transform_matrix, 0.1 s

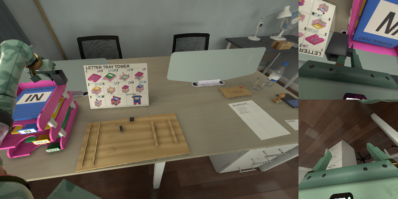R 168 -327 725, 41 0 -91, -2 100 0, 110. L 480 709 1041, 43 26 -86, -49 87 1, 17. Base. Head 20 44. Camera 132 26 1405, 68 25 -69, 34 -94 0
right matrix: -0.910 -0.015 0.414 0.168 -0.016 1.000 0.002 -0.327 -0.414 -0.004 -0.910 0.725; gripper: 0.110
left matrix: -0.757 -0.490 0.433 0.480 -0.417 0.872 0.258 0.709 -0.504 0.014 -0.864 1.041; gripper: 0.017
base: 0.000 0.000 0.000
head: 0.349 0.767

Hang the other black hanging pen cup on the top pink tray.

right matrix: -0.911 -0.015 0.413 0.169 -0.017 1.000 0.001 -0.326 -0.413 -0.006 -0.911 0.725
left matrix: -0.778 -0.482 0.404 0.480 -0.412 0.876 0.251 0.707 -0.474 0.029 -0.880 1.019; gripper: 0.000
head: 0.347 0.769
